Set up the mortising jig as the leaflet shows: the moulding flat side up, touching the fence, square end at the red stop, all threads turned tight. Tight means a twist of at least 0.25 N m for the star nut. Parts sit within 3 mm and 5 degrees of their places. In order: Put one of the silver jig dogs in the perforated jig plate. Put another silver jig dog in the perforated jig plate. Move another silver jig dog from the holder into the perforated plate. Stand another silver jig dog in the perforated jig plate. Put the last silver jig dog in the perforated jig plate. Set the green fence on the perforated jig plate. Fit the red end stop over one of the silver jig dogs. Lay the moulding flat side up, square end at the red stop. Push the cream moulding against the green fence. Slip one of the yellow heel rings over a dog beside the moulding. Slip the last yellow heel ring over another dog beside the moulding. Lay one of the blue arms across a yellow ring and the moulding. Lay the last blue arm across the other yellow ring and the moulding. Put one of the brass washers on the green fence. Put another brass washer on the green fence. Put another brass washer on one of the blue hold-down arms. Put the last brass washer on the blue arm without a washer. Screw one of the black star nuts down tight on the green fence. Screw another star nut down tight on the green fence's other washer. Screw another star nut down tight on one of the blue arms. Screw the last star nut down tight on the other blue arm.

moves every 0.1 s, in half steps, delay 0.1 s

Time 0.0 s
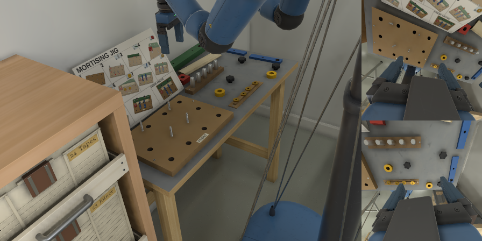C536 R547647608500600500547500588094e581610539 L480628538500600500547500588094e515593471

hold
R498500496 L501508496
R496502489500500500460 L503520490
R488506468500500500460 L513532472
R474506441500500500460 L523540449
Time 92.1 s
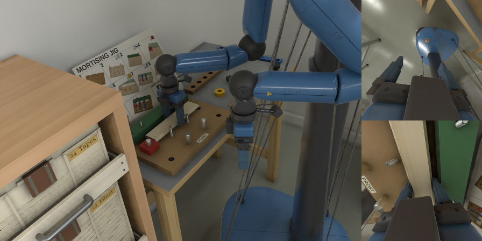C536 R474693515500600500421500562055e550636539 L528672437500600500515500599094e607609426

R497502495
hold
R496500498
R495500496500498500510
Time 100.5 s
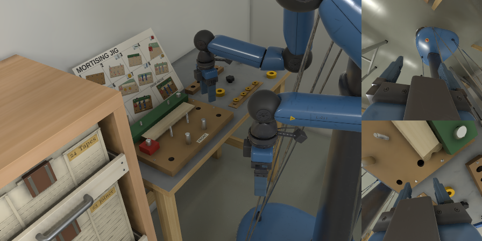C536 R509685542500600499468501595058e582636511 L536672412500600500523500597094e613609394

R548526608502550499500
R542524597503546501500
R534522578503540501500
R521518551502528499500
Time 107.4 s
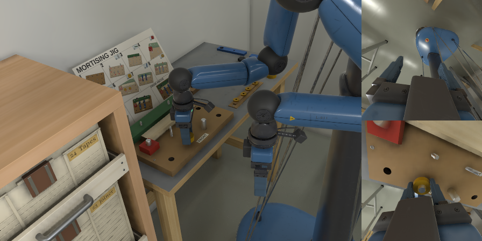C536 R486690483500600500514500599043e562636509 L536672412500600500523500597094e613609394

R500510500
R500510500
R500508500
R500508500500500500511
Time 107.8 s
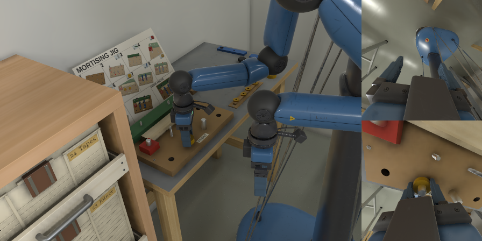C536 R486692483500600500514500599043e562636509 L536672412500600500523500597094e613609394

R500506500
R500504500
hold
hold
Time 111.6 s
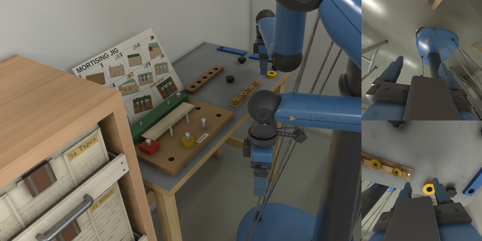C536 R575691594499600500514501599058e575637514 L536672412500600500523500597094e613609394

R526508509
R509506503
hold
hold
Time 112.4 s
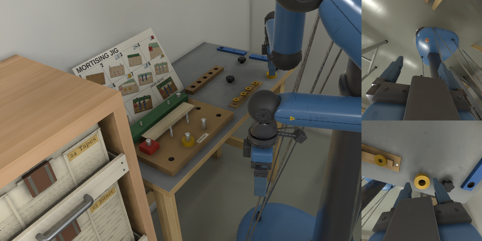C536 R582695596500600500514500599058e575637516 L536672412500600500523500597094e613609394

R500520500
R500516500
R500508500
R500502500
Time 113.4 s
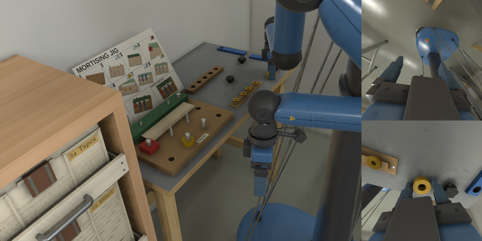C536 R582700596500600500514500599045e575637517 L536672412500600500523500597094e613609394

hold
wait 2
R500492500
R500484500
R494478499
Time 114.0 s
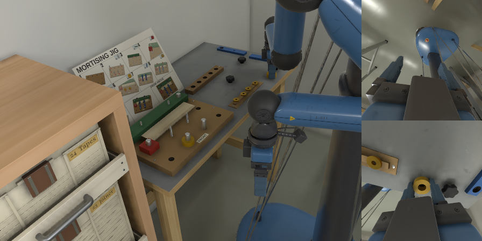C536 R582699596500600500514500599042e575637517 L536672412500600500523500597094e613609394

R482474495
R456472492
R428470484
R404470474500500500500
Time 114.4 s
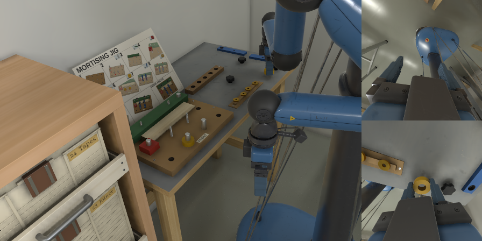C536 R577694595500600500514500599042e575637515 L536672412500600500523500597094e613609394

R389470462
R386472450
R388474439
R394478430
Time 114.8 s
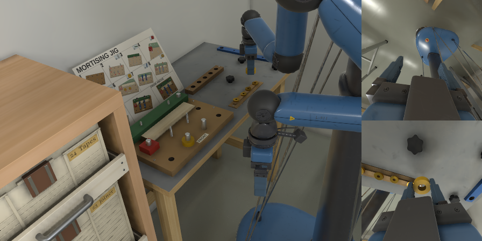C536 R554687587501600500514499599042e576637511 L535672412500600500523500597094e613609394

R400478421
R407480411
R414482404
R424484397
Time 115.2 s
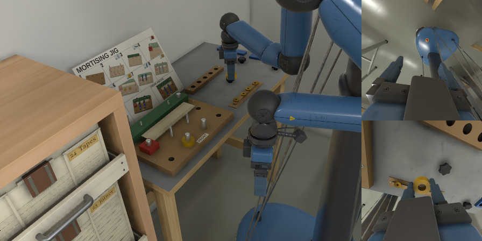C536 R532682570501600501514499599042e580636507 L536672412500600500523500597094e613609394

R429484393
R439488389
R445490385
R448492383
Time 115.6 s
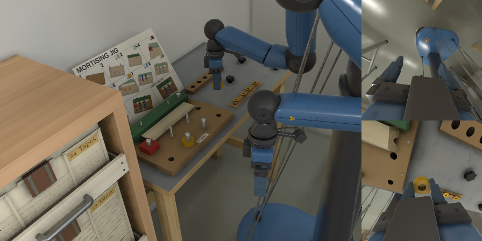C536 R517679547501600501514499599042e585636508 L536672412500600500523500597094e613609394

R452494380
R456498380
R463502382
R469506395
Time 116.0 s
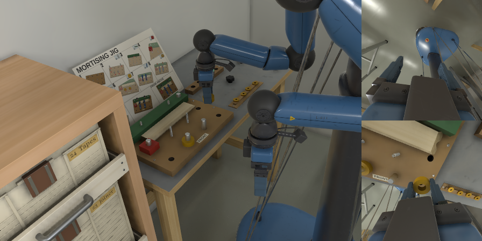C536 R507678521500600501514499599042e584636513 L536672412500600500523500597094e613609394

R475512415
R484512445
R492512474
R497508492
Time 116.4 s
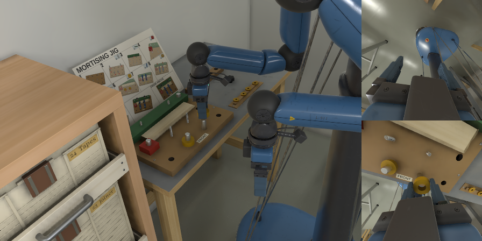C536 R501680503500600501514499599042e579637514 L535672412500600500523500597094e613609394

hold
hold
hold
hold
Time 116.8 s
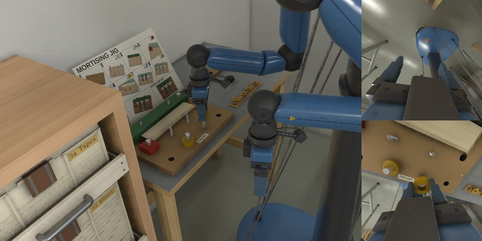C536 R501681502500600500514500599042e579637514 L536672412500600500523500597094e613609394

R500504500
R500508500
R500510500
R500510500
R500510500
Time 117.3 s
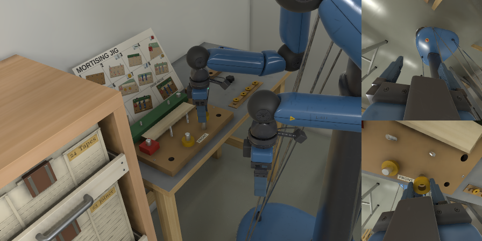C536 R501682502500600500514500599042e579637514 L536672412500600500523500597094e613609394

R500510500
R500510500
R500510500
R500510500
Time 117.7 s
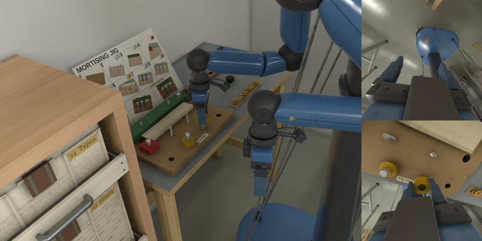C536 R501684502500600500514500599042e579637514 L536672412500600500523500597094e613609394

R502510499
R502510499
R500510500
R500508500
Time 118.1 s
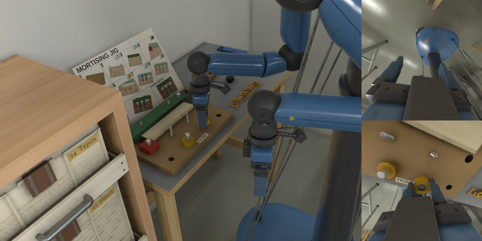C536 R501687502500600500514500599042e580637514 L536672412500600500523500597094e613609394

R500508500
R500510500
R500510500
R500510500
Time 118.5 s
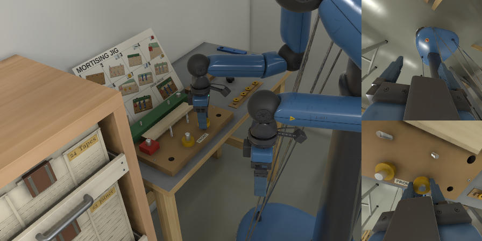C536 R501689502500600500514500599042e580637514 L536672412500600500523500597094e613609394

R500510500
R500510500
R500510500
R500508500
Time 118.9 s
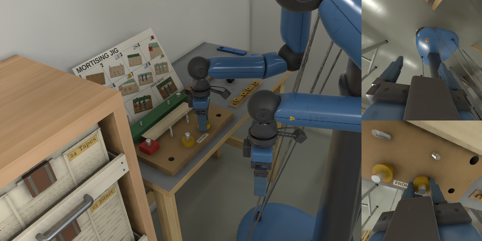C536 R501691502500600500514500599042e580636514 L536672412500600500523500597094e613609394

R500508500500500500512
R500506500
R500504500
hold
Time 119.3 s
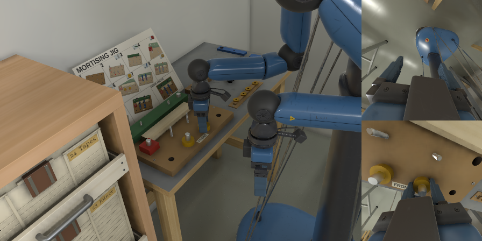C536 R501693502500600500514500599042e580636514 L536672412500600500523500597094e613609394

hold
hold
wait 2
R500482500
R500462500
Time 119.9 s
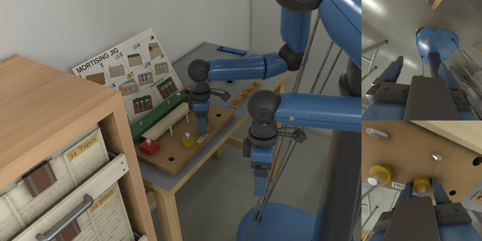C536 R501693502500600500514500599054e580636514 L536672412500600500523500597094e613609394

R500452500
R501452502500500500492
R502458506
R506466515500502500500
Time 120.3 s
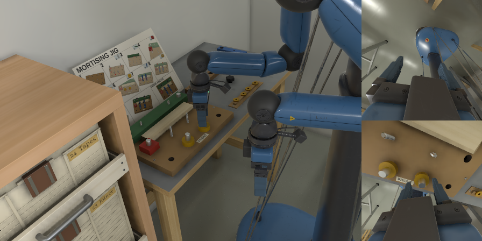C536 R501684502500600500514500599054e579637514 L536672412500600500523500597094e613609394

R517476539500504500500
R529484567500508500500
R539490592500510500500
R546494606502510499500
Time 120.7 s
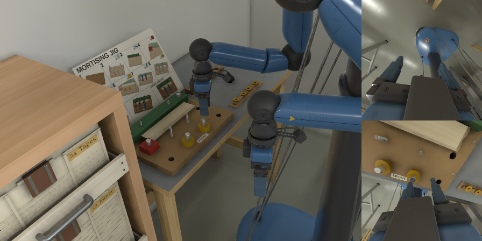C536 R505678511500600500517500598046e583636514 L535672412500600500523500597094e613609394

R551500613502510499500
R554504614502510499500
R557506614502510499500
R557506614502510499500
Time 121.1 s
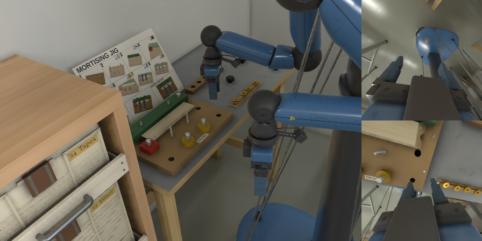C536 R516678534500600499525501597046e589635508 L536672412500600500523500597094e613609394

R559510615502510499500
R561512613503510501500
R563512612504512499500
R564512611503512498500
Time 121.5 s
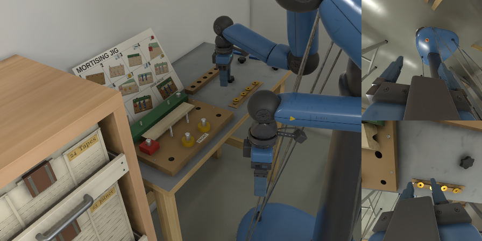C536 R528680559499600499532501595046e584636504 L536672412500600500523500597094e613609394

R564514611502510499500
R566514610502510499500
R569516611502510499500
R570516609502510499500
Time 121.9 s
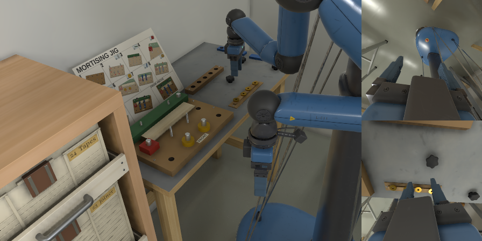C536 R543683583499600499540501592046e576637511 L536672412500600500523500597094e613609394

R574516607502510499500
R574516607503510498500
R575516606503510498500
R577518605502512499500
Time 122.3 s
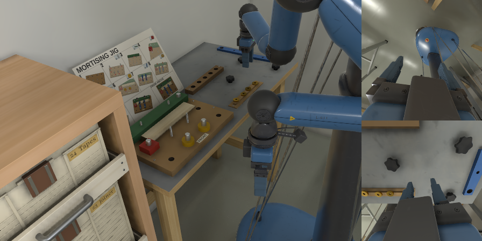C536 R558686606499600500547501588046e572636527 L536672412500600500523500597094e613609394

R577518602502512499500
R575518599501510497500
R566518586502508499500
R554516567502508499500
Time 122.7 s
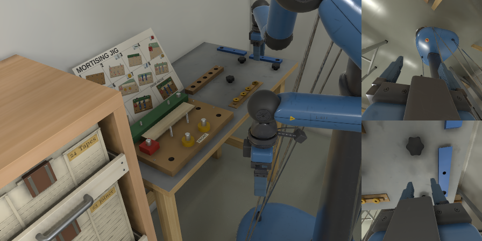C536 R575691627500600499554501584046e575630548 L536672412500600500523500597094e613609394

R535512544502506499500
R518508522502504499500
R506504508
hold
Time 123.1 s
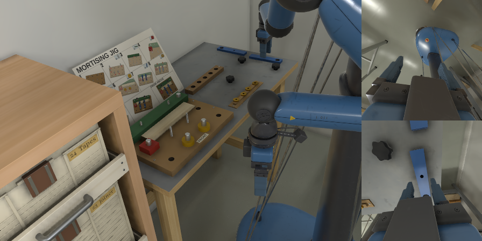C536 R584694638500600500558500582046e578625559 L536672412500600500523500597094e613609394

hold
hold
R500508500
R500516500
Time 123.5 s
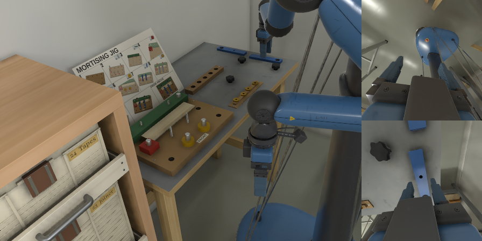C536 R584694638500600500558500582046e578625559 L536672412500600500523500597094e613609394

R500518500500498500500
R500518500
R500518500
R500516500
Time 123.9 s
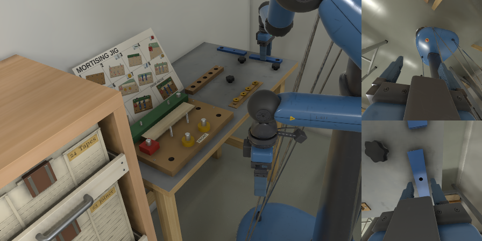C536 R584698638500600500557500582046e578624560 L536672412500600500523500597094e613609394

hold
hold
R499500498500500500475
hold
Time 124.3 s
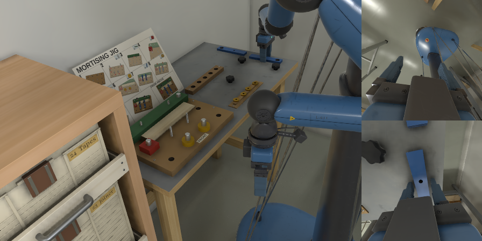C536 R584700638500600500557500582046e578624560 L536672412500600500523500597094e613609394

R500500500
hold
hold
hold
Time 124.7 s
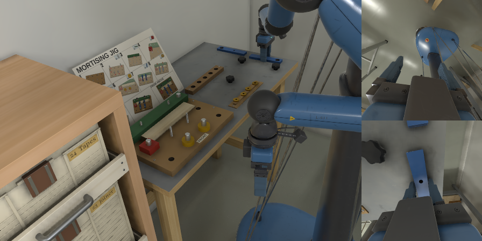C536 R584700638500600500557500582032e578624560 L536672412500600500523500597094e613609394

hold
hold
R500488500
R499474498
R497462495
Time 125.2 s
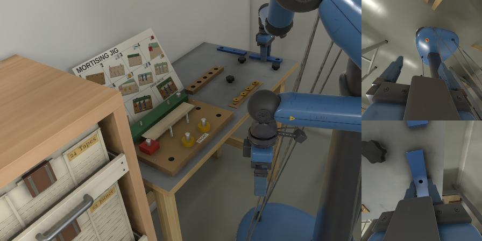C536 R584698638500600500557500582032e578624560 L536672412500600500523500597094e613609394

R491458487
R475458467
R457462445500502500500
R441468422
